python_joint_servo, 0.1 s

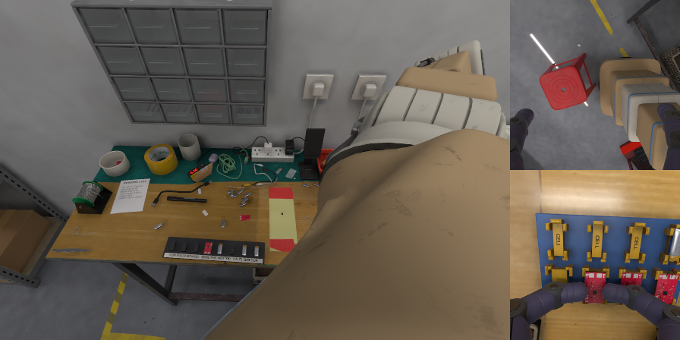R joints -7 84 -120 86 38 -3 59, -119 -590 20, 0 0 -100, 84 54 0, 13, tips 0 -15 130, 0 14 131. L joints 134 46 -117 137 -73 25 -92, 279 283 339, 0 0 -100, 0 -100 0, 126, tips 0 75 146, 0 -74 147. Torso joints 574. Base. Head -55 50. Camera 58 -65 689, 37 -53 -77, -82 -57 0
right.servo_j([-0.127, 1.465, -2.097, 1.495, 0.661, -0.047, 1.028])
right.gripper.move(0.013)
right.move_thumb(0.000, -0.015, 0.130)
right.move_index(0.000, 0.014, 0.131)
left.servo_j([2.339, 0.796, -2.034, 2.386, -1.268, 0.429, -1.608])
left.gripper.move(0.126)
left.move_thumb(0.000, 0.075, 0.146)
left.move_index(0.000, -0.074, 0.147)
torso.move(0.574)
base.move(0.000, 0.000, 0.000)
head.move(-0.960, 0.873)

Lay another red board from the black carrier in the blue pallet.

right.servo_j([-0.127, 1.455, -2.094, 1.484, 0.657, -0.050, 1.033])
right.gripper.move(0.000)
right.move_thumb(0.000, -0.013, 0.129)
right.move_index(0.000, 0.011, 0.129)
